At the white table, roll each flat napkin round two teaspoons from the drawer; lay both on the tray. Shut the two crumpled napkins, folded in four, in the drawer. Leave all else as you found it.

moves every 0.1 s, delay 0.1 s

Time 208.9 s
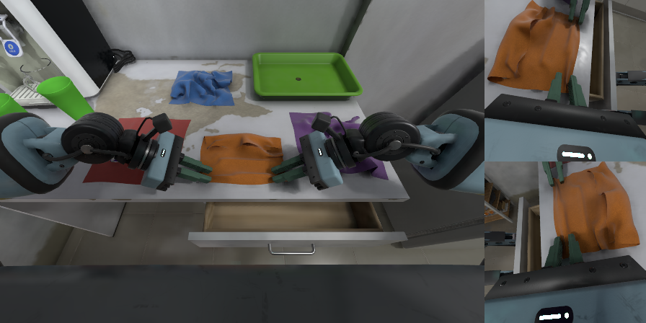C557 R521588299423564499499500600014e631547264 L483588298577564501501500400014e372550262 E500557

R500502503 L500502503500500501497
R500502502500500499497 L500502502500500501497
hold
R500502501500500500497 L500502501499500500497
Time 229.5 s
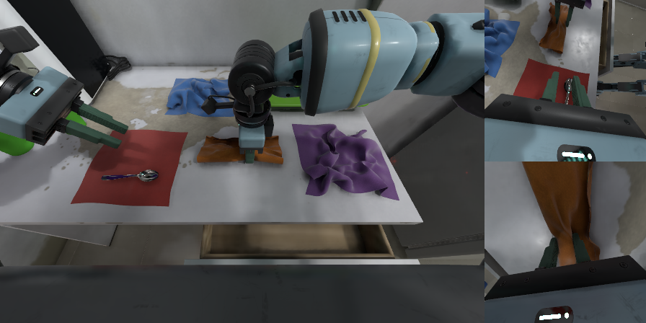C557 R507590314500600500499500600028e580522295 L445561304570571500500500400026e361537243 E500557

hold
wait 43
R500500500500500500497
hold
R500500500500500500497
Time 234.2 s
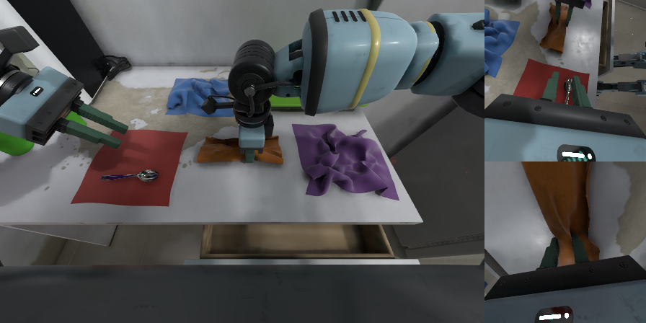C557 R507590314500600500499500600025e580522295 L445561304570571500500500400026e361537243 E500557

hold
R500500500500500500497
hold
hold
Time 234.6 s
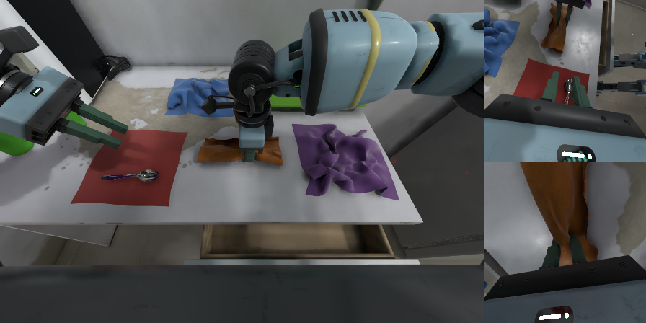C557 R507589314500600500499500600020e580522295 L445561304570571500500500400026e361537243 E500557

hold
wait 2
R500501500500500500503
hold
R500500500500500500497
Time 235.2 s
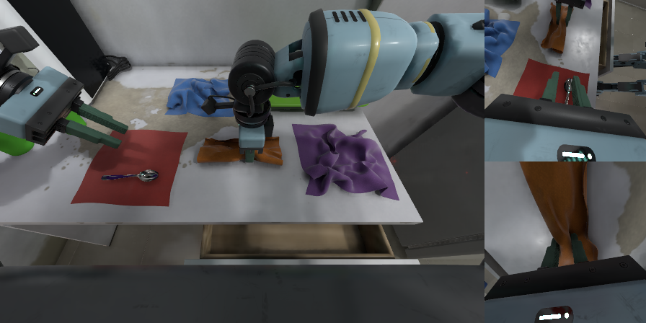C557 R507590314500600500500500600023e580522295 L445561304570571500500500400026e361537243 E500557

hold
hold
hold
hold
R500500500500500500497
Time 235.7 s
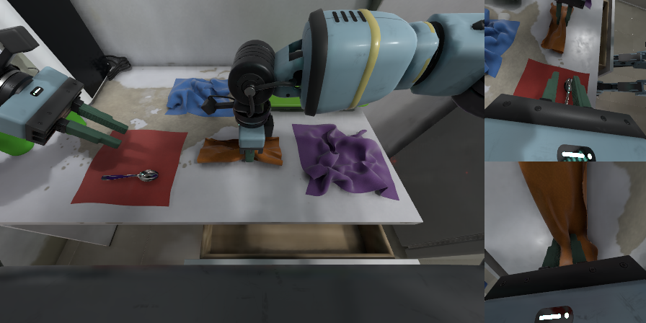C557 R507590314500600500499500600020e580522295 L445561304570571500500500400026e361537243 E500557

hold
R500500500500500500497
hold
R500501500500500500497
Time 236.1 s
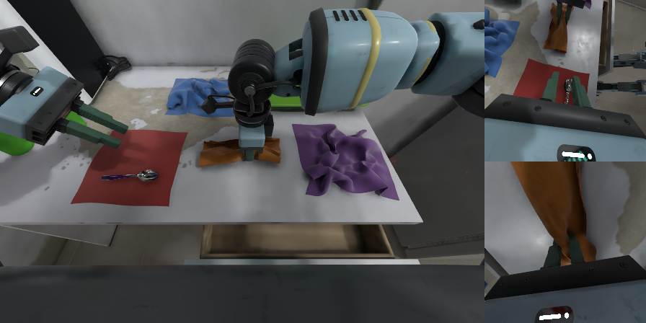C557 R507589314500600500499500600016e580522295 L445561304570571500500500400026e361537243 E500557

hold
R500501500500500500497
hold
R500501500500500500497
hold
R500500500
R500498500
R500495500
